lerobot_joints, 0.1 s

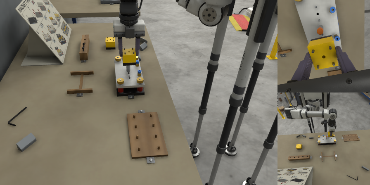R joints 38 106 -79 118 -71 91 -8, 617 170 156, 0 0 -100, -100 0 0, 50. Torso joints 621. Base. Camera 688 1062 608, -10 -81 -58, -99 11 2
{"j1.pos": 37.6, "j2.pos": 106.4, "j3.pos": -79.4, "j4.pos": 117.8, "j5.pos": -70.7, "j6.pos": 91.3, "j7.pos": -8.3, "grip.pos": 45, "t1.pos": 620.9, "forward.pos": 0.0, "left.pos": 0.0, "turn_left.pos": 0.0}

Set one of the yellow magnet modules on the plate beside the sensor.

{"j1.pos": 37.4, "j2.pos": 104.5, "j3.pos": -82.8, "j4.pos": 119.3, "j5.pos": -73.9, "j6.pos": 89.0, "j7.pos": -7.6, "grip.pos": 36, "t1.pos": 621.0, "forward.pos": -0.2, "left.pos": -0.2, "turn_left.pos": 0.0}
